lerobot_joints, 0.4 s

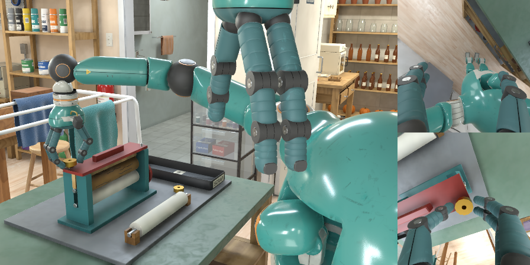R joints 94 86 -81 63 -77 93 153, 491 -549 1053, 0 0 -100, 91 41 0, 36, tips 0 -27 145, 12 26 147, -12 26 147. L joints 143 73 -79 96 -44 115 -25, 317 195 1325, 0 0 -100, 0 -100 0, 126, tips 0 75 145, 12 -74 147, -12 -74 147. Torso joints 476. Base. Camera 449 521 1416, -26 -93 -27, -96 27 1
{"right_j1.pos": 94.1, "right_j2.pos": 85.7, "right_j3.pos": -81.2, "right_j4.pos": 62.9, "right_j5.pos": -76.6, "right_j6.pos": 93.1, "right_j7.pos": 153.5, "right_grip.pos": 29, "right_thumb_x.pos": 0.0, "right_thumb_y.pos": -27.3, "right_thumb_z.pos": 145.2, "right_index_x.pos": 11.5, "right_index_y.pos": 26.0, "right_index_z.pos": 146.6, "right_middle_x.pos": -11.5, "right_middle_y.pos": 26.1, "right_middle_z.pos": 146.6, "left_j1.pos": 142.8, "left_j2.pos": 73.1, "left_j3.pos": -79.4, "left_j4.pos": 96.4, "left_j5.pos": -43.7, "left_j6.pos": 115.2, "left_j7.pos": -25.1, "left_grip.pos": 100, "left_thumb_x.pos": 0.0, "left_thumb_y.pos": 75.1, "left_thumb_z.pos": 145.4, "left_index_x.pos": 11.5, "left_index_y.pos": -74.1, "left_index_z.pos": 146.5, "left_middle_x.pos": -11.5, "left_middle_y.pos": -74.1, "left_middle_z.pos": 146.5, "t1.pos": 476.4, "forward.pos": 0.0, "left.pos": 0.0, "turn_left.pos": 0.0}

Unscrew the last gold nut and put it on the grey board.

{"right_j1.pos": 94.1, "right_j2.pos": 85.8, "right_j3.pos": -81.2, "right_j4.pos": 62.9, "right_j5.pos": -76.6, "right_j6.pos": 93.1, "right_j7.pos": 152.8, "right_grip.pos": 19, "right_thumb_x.pos": 0.0, "right_thumb_y.pos": -23.1, "right_thumb_z.pos": 145.2, "right_index_x.pos": 11.5, "right_index_y.pos": 19.5, "right_index_z.pos": 146.6, "right_middle_x.pos": -11.5, "right_middle_y.pos": 18.0, "right_middle_z.pos": 146.6, "left_j1.pos": 142.8, "left_j2.pos": 73.1, "left_j3.pos": -79.4, "left_j4.pos": 96.4, "left_j5.pos": -43.7, "left_j6.pos": 115.2, "left_j7.pos": -25.1, "left_grip.pos": 100, "left_thumb_x.pos": 0.0, "left_thumb_y.pos": 75.2, "left_thumb_z.pos": 145.4, "left_index_x.pos": 11.5, "left_index_y.pos": -74.1, "left_index_z.pos": 146.5, "left_middle_x.pos": -11.5, "left_middle_y.pos": -74.1, "left_middle_z.pos": 146.5, "t1.pos": 476.4, "forward.pos": 0.0, "left.pos": 0.0, "turn_left.pos": 0.0}
